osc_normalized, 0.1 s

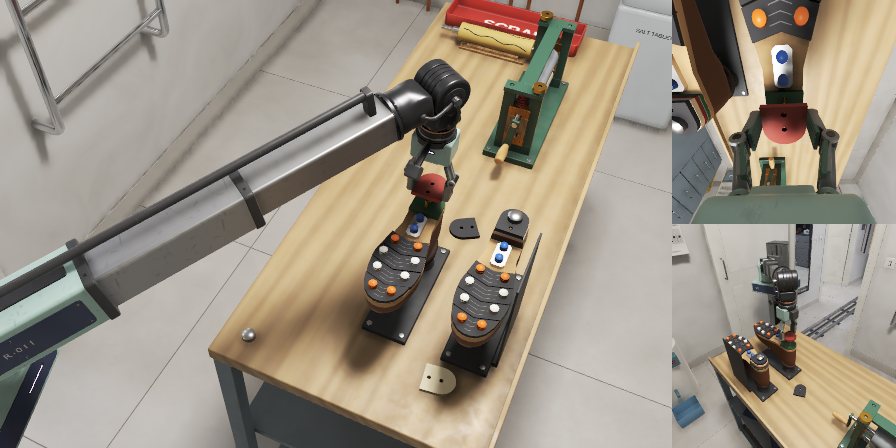R 772 549 229, 0 0 -100, -95 31 0, 56. Base. Camera 740 -410 1210, -10 65 -75, 99 13 -1

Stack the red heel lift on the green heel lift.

[0.000, -0.001, -0.016, 0.000, 0.000, 0.000, 0.03, 0.000, 0.000, 0.000]
